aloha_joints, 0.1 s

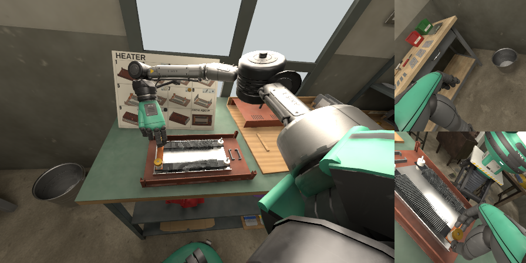R joints 103 34 -105 75 -54 102 53, 476 -164 68, 0 0 -100, -97 22 0, 25, tips 15 26 125, 23 67 126, 6 66 125, -10 43 56, -22 42 51. L joints 88 111 -70 137 68 -75 61, 378 424 166, -1 0 -100, -85 -52 1, 96, tips 15 12 123, 21 -106 124, 4 -106 125, -13 -107 122, -28 -104 102. Torso joints 215. Base. Head -35 37. Camera 140 -50 447, 55 -46 -70, -57 -82 9
[1.542, 1.945, -1.223, 2.398, 1.187, -1.317, 1.072, 1.00, 0.015, 0.012, 0.123, 0.021, -0.106, 0.124, 0.004, -0.106, 0.125, -0.013, -0.107, 0.122, -0.028, -0.104, 0.102, 1.804, 0.586, -1.825, 1.307, -0.941, 1.773, 0.930, 0.26, 0.015, 0.026, 0.125, 0.023, 0.067, 0.126, 0.006, 0.066, 0.125, -0.010, 0.043, 0.056, -0.022, 0.042, 0.051, 0.215, 0.000, 0.000, 0.000, -0.614, 0.643]

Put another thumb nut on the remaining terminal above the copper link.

[1.542, 1.945, -1.222, 2.398, 1.187, -1.317, 1.073, 1.00, 0.015, 0.012, 0.123, 0.021, -0.106, 0.124, 0.004, -0.106, 0.125, -0.013, -0.107, 0.122, -0.028, -0.104, 0.102, 1.804, 0.586, -1.825, 1.307, -0.941, 1.773, 0.929, 0.33, 0.015, 0.023, 0.124, 0.023, 0.070, 0.126, 0.006, 0.071, 0.125, -0.010, 0.041, 0.063, -0.021, 0.040, 0.057, 0.215, 0.000, 0.000, 0.000, -0.614, 0.643]
